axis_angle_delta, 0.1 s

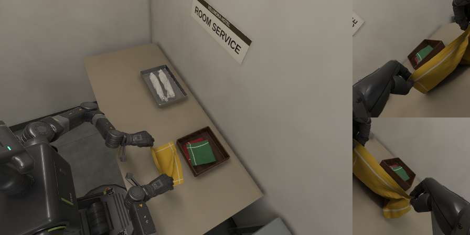R 450 -112 940, 33 0 -95, 93 18 32, 0, tips 9 51 119, 18 53 124, 3 56 126, -12 49 122, -27 52 110. L 450 112 941, 32 0 -95, -93 17 -32, 0, tips 14 -51 120, 18 -58 126, 4 -52 124, -13 -50 122, -28 -52 109. Base. Camera 325 -314 1875, 31 47 -82, 89 -45 8

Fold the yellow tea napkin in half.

right position: -2.4 0.0 -2.3; rotation: -0.26 -0.97 0.00 1.1; thumb: 1.0 1.7 -1.0; index: 0.2 -1.5 -0.7; middle: 0.1 -1.0 -0.5; ring: 0.0 0.0 0.0
left position: -2.4 -0.1 -2.3; rotation: 0.06 -0.94 -0.34 1.5; thumb: 0.5 -1.8 -1.0; index: 0.1 1.9 -0.8; middle: 0.0 0.6 -0.3; ring: 0.0 0.0 0.0; little: 0.0 0.0 0.0
base: 0.0 0.0 0.0
